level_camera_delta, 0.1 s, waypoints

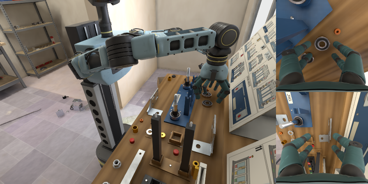R 240 341 456, 0 100 0, 89 0 -46, 54, tips 19 -36 131, 19 35 131, -19 35 131, -19 -35 131. L 365 491 719, 0 100 1, 92 -1 39, 54, tips 19 36 131, 19 -35 131, -19 -35 131, -19 35 131. Base. Camera 543, -5 55 83, 100 10 0

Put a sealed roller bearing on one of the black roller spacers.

R500500500500501499501t500500500i500500500m500500500r500500500 L500503501500500500499t500499500i500502500m500502500r500498500 B500500500
